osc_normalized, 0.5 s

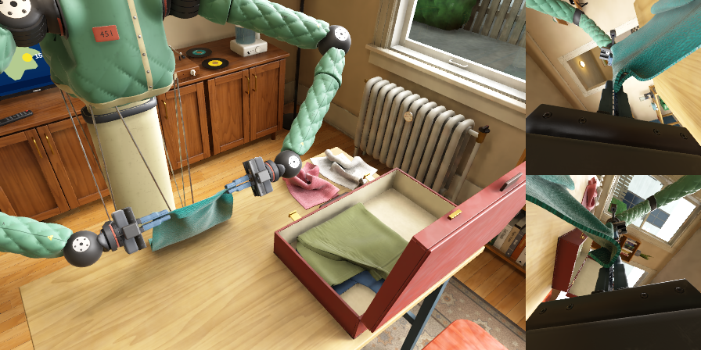R 568 -102 210, 1 100 0, -61 0 79, 4. L 568 101 209, 0 -100 0, 60 0 -80, 4. Base. Camera 1314 -293 939, -64 44 -63, 56 83 1

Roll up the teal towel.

[0.004, 0.003, 0.047, 0.001, 0.553, -0.004, 0.93, 0.003, -0.001, 0.046, 0.000, 0.553, 0.003, 0.93, 0.000, 0.000, 0.000]
